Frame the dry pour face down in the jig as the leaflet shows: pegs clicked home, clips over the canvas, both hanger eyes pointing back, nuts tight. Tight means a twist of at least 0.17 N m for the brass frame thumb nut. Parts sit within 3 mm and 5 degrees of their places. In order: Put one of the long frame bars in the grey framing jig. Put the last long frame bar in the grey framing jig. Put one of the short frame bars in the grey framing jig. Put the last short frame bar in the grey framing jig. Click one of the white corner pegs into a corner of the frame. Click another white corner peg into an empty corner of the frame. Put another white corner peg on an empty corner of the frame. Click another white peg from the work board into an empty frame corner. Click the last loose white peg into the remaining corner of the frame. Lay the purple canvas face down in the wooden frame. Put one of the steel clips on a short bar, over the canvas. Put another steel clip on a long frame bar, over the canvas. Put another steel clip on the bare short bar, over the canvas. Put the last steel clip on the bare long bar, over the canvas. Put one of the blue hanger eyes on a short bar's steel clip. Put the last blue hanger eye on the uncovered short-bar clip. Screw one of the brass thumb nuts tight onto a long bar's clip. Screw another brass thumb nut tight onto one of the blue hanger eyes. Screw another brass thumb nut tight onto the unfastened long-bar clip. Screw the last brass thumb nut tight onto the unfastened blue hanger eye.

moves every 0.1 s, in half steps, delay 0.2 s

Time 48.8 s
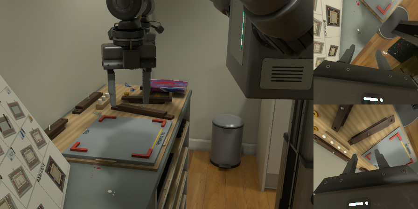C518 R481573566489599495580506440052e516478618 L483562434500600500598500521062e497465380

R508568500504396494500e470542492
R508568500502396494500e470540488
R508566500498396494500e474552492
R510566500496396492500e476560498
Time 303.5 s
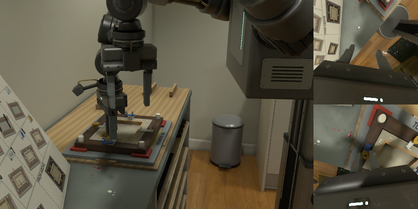C518 R466603479500600500459500591022e482500529 L483562430500600500598500522064e497469375

hold
hold
hold
R500502500
R500504500
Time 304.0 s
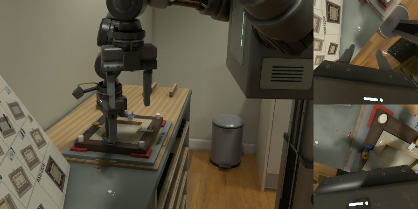C518 R466604479500600500459500591022e482502529 L483562430500600500598500522064e497469375

R500508500
R500508500500508500504
R500506500500546500500
R500502500500588500500
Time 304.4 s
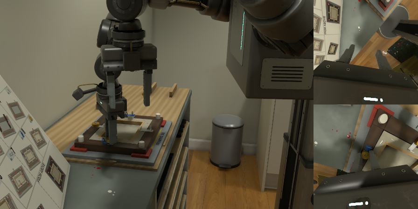C518 R466605479500600500459500591022e482503529 L483562430500600500598500522064e497469375

R500502500500612500500
R500502500500620500500
R500502500500620500500e494530514
R500502502500610500510
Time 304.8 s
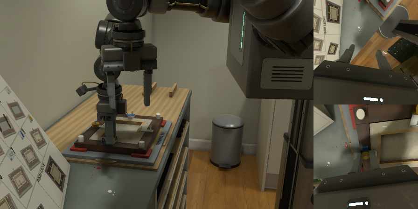C518 R466606479500600500530500595023e480510532 L483562430500600500598500522064e497469375

R500502502500570500506
R500500500500530500500
R502492500
R502484498500496500500
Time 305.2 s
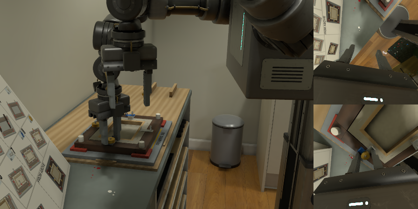C518 R466606479500600500573500568029e480513533 L483562430500600500598500522064e497469375

R500480498500478500500
R500482500500454500500
R500488500500426500500
R500494500500404500484e504468494
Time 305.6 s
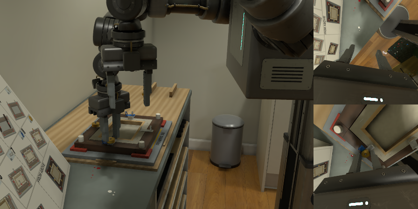C518 R466603479500600500567500574029e480511533 L483562430500600500598500522064e497469375

R500498500500394500500
R500500500500392500500
R500500500500392500500
R500500502500392500500e508468486
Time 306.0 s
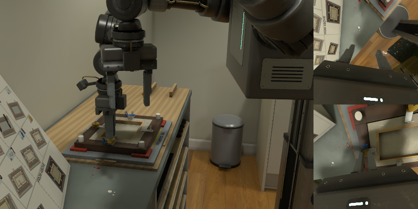C518 R466602479500600500497500600013e481504531 L483562430500600500598500522064e497469375

R500500502500390500500e506476490
R500498500500390500500e504486494
R502500500500390500500e500500502
R500500500500390500500e500500502
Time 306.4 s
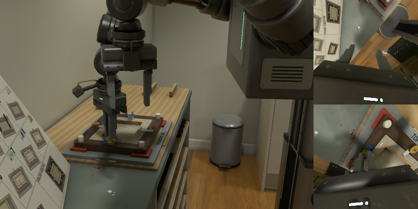C518 R466602479500600500435500576013e482500529 L483562430500600500598500522064e497469375

R500500502500392500500e500498502
R500498500500390500500e500498500
R500500500500390500500e500500500
R500500500500390500500e498506502
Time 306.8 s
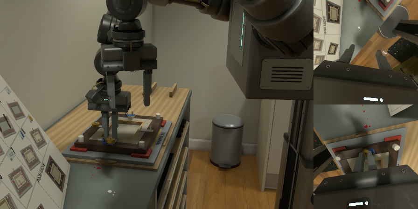C518 R466602479500600500400500508013e482500529 L483562430500600500598500522064e497469375

R500500502500390500500
R500500500500390500500e500498502
R500500500500390500500
R502500500500396500500
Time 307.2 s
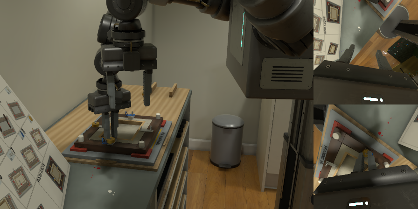C518 R465602479500600500423500436013e482499529 L483562430500600500598500522064e497469375

R502508500500432500500
R502518500500476500500
R498514500500538500500
R498506500500586500500
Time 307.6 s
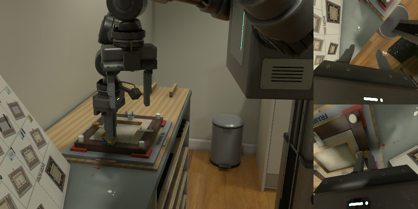C518 R466604479500600500472500404013e483498527 L483562430500600500598500522064e497469375

R498508502500610500500
R500508500500616500500
R500508500500618500500
R500506500500618500500
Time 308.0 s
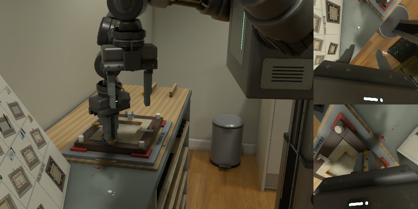C518 R466604479500600500425500434013e482502529 L483562430500600500598500522064e497469375

R500506502500618500500
R500506502498616500500e496526510
R500506502500616500500
R500506502500616500500e498520506
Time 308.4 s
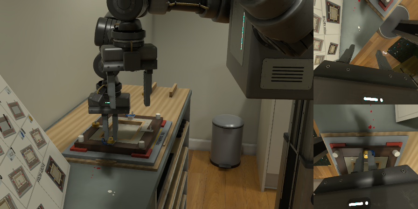C518 R466604479500600500400500510013e480508532 L483562430500600500598500522064e497469375

R500506502500618500500e498516506
R502506502500618500500e500506500
R502506502500616500500e498506502
R502506502500614500500e500504500
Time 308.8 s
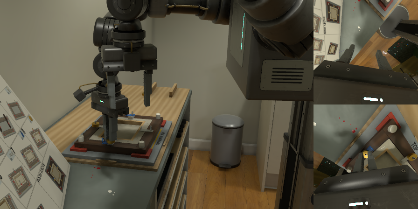C518 R465604478500600500447500585013e480511533 L483562430500600500598500522064e498469375

R502506502500616498500e500506500
R502506502500618498500e500502500
R504506500500616500500e498504502
R504506500500614500500e500506500
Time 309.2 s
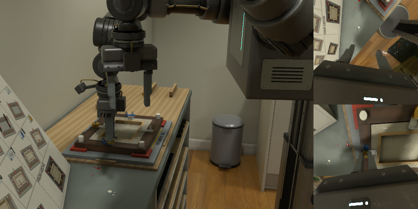C518 R465604479500600500526500597012e480511533 L483562430500600500598500522064e497469375

R504506500500616498500e500504498
R502506500500616498500e500502498
R502506500500616500500e500506500
R502506500500616500500e500502500
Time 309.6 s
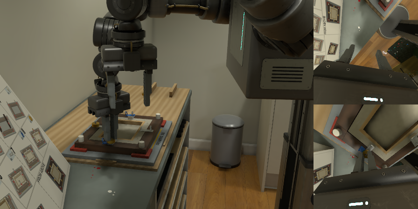C518 R465604479500600500588500548012e480511533 L483562430500600500598500522064e497469375

R502506500500616500500
R502506498500610500500e500500498
R502506498500572500500
R502506498500528500500
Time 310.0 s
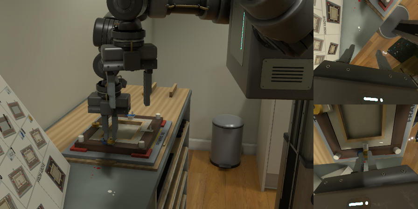C518 R465604479500600500596501471012e480512533 L483562430500600500598500522064e497469375

hold
hold
R502500498
R502496498498494498500
R500494498500464500500
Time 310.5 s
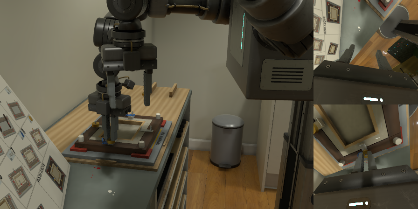C518 R465604479499600500592501460012e480511533 L483562430500600500598500522064e498469375

R500494500500428500500e504470492
R502496500500402500500
R500496502500392500500
R500498502500390500500
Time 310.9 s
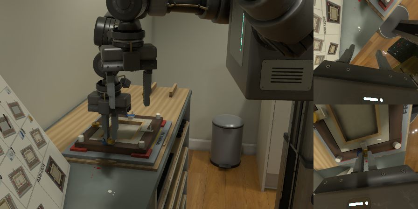C518 R466603478500600500599500484013e480509532 L483562430500600500598500522064e498469375

R500500500500388500500
R500500500500388500500
R500500500500388500500e504482492
R500498500500388500500e500496500
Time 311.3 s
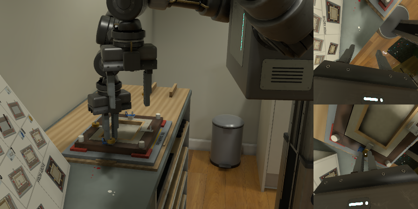C518 R466603479500600500581500558013e481503530 L483562430500600500598500522064e498469375

R500500500500386500500
R500502502500386500500e500500502
R500500502500388500500e498506504
R502500500500388500500
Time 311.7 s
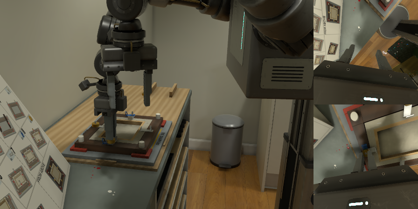C518 R466603479500600500505500600013e482500529 L483562430500600500598500522064e497469375

R500500500500388500500e500500500
R500500500500388500500e500500502
R500500500500388500500e500500500
R500500500500386500500e500500500
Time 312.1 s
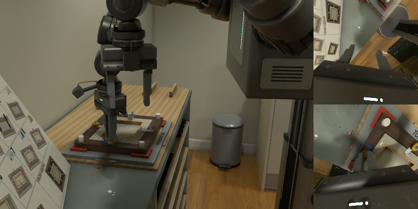C518 R466603479500600500440500580013e482500529 L483562430500600500598500522064e497469375

R500500500500388500500e500498500
R500500500500388500500e500500500
R500498500500388500500e498506504
R502500500500388500500
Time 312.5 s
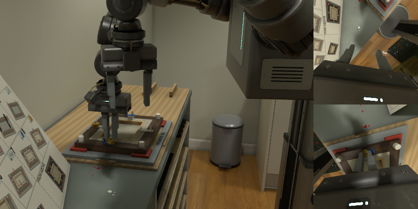C518 R466603479500600500400500503013e482500529 L483562430500600500598500522064e497469375

R500500502500388500500e500498502
R500500502500386500500
R500500500500392500500
R500506500500418500500e504492488
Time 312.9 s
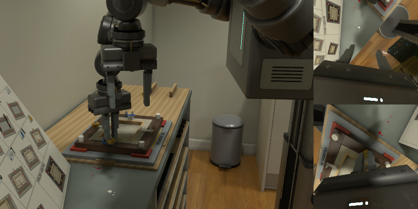C518 R466603479500600500428500430013e482500529 L483562430500600500598500522064e497469375

R502512498500454500500
R500512500500518500500
R500506500500576500500
R500506500500610498500
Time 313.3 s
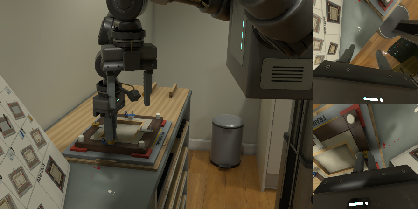C518 R466604479500600500468500405013e483499528 L483562430500600500598500522064e497469375

R500506500500616498500
R500506500500616500500
R500506500500616500500
R500506500500618500500
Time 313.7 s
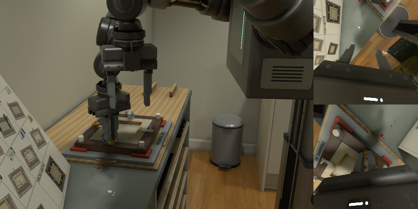C518 R466604479500600500413500451013e481505531 L483562430500600500598500522064e497469375

R500506500500618500500e496526508
R500506502500618500500
R500506502500616500500e498522506
R502506502500616500500e498512506
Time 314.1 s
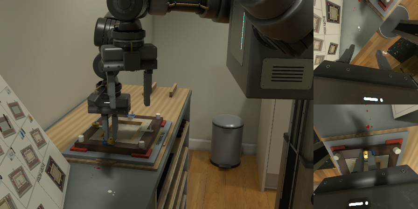C518 R466604479500600500405500530013e480510532 L483562430500600500598500522064e497469375

R502506500500614500500e500502500
R502506500500616500500e498504502
R502506500500616500500e500500498
R502506500500618500500
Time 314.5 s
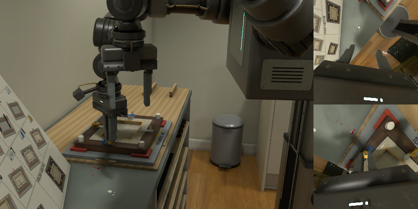C518 R465604479500600500447500585013e480511533 L483562430500600500598500522064e498469375

R502506500500616500500e500504500
R502506500500616498500e498504502
R502506500500618498500e500500498
R502506500500616500500e498506502
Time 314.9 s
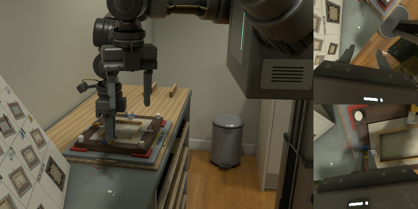C518 R465604479499600500524500597013e480512533 L483562430500600500598500522064e497469375

R502506498500616500500e498504502
R502506498500616500500e500502498
R502506498500614500500e498504502
R502506498500616500500e500498498
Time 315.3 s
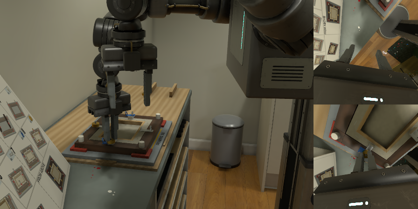C518 R465604479500600500588500548013e480512533 L483562430500600500598500522064e497469375

R500506498498610500500
R500506498500570500500
R500506498500530500500
hold
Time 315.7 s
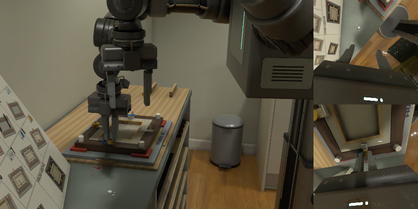C518 R466604479500600500596500472012e480512533 L483562430500600500598500522064e497469375

hold
R500500498
R500496498498496500500
R500494498498464500500
R500494500500428500500e504470492
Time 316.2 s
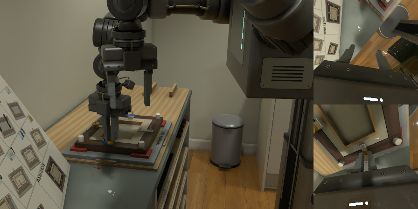C518 R466604479500600500592500460013e480513533 L483562430500600500598500522064e497469375

R502494502500402500500
R502496500500392500500
R500498500500388500500
R498500502500386500500
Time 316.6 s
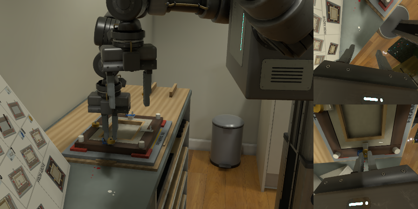C518 R466603479500600500599500511013e480507532 L483562430500600500598500522064e498469375

R500500502500388500500e508466484
R500500500500386500500e506476488
R502500500500388500500
R500500500500390500500e500500500
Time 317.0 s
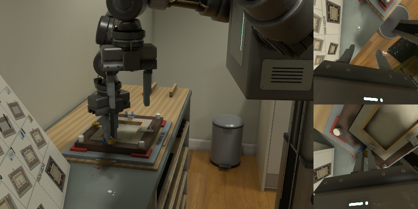C518 R465603479500600500568500573013e481502530 L483562430500600500598500522064e498469375

R500500502500388500500e500498502
R500500500500388500500e500500502
R500500500500388500500e500500502
R500500500500388500500e498504504
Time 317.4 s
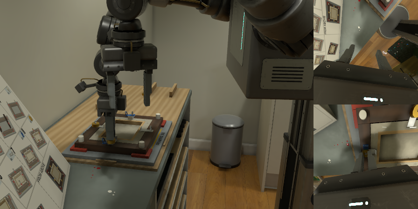C518 R466603479500600500496500600013e482501529 L483562430500600500598500522064e497469375

R500500500500386500500e498504504
R500500500500388500500e500500502
R500500500500386500500e500498502
R500500500500388500500e500498502
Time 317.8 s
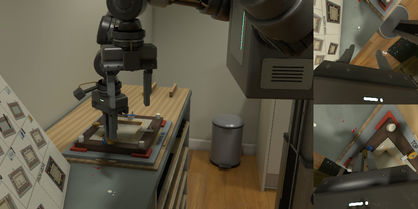C518 R466603479500600500426500567013e482501529 L483562430500600500598500522064e497469375

R500500500500388500500e500498500
R500500500500386500500e500500500
R500498500500386500500e500500500
R500500500500388500500
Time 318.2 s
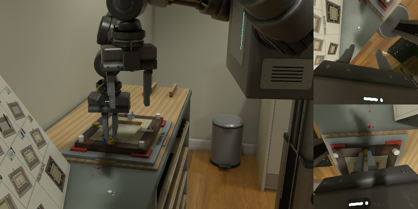C518 R466603479500600500401500483013e482501529 L483562430500600500598500522064e497469375

R500500500500390500500e504486494
R502500500500392500500
R502506502500416500500
R500512500500452500500
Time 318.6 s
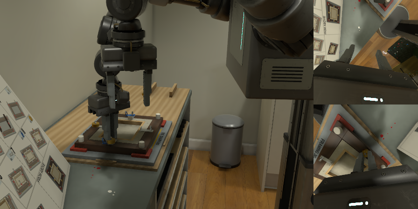C518 R465603479500600500435500424013e482499528 L483562430500600500598500522064e497469375

R500512500500518500500
R500506500500578500500e488540520
R500506500500610498500
R500506500498616498500
